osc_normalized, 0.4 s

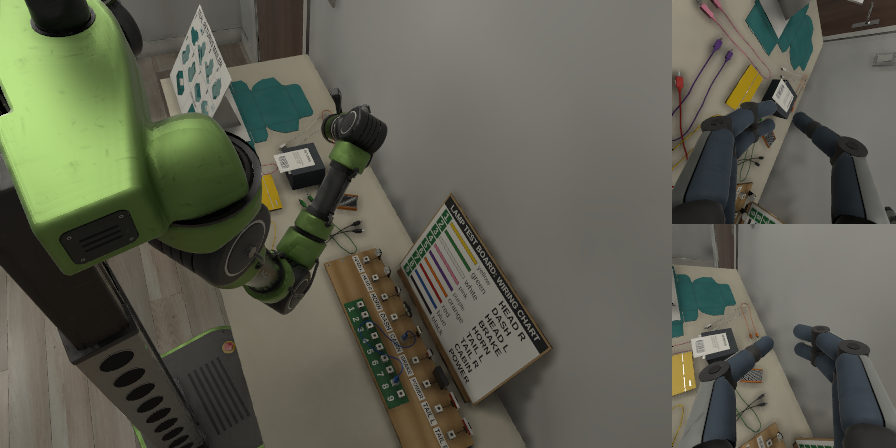R 576 111 420, 69 55 -46, 72 -55 42, 22, tips 0 -20 146, 12 19 146, -12 19 146. L 311 248 248, 65 50 -58, 56 21 81, 18, tips 0 18 145, 12 -17 146, -12 -17 146. Base. Camera -24 -609 1252, 37 46 -81, 83 -55 7

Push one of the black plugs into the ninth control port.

[0.001, 0.037, -0.004, -0.005, 0.000, 0.000, 0.65, 0.000, 0.000, 0.000, 0.000, 0.000, 0.000, 0.000, 0.000, 0.000, 0.002, 0.029, -0.009, -0.007, 0.000, 0.000, 0.71, 0.000, 0.000, 0.000, 0.000, 0.000, 0.000, 0.000, 0.000, 0.000, 0.108, 0.555, -0.209]
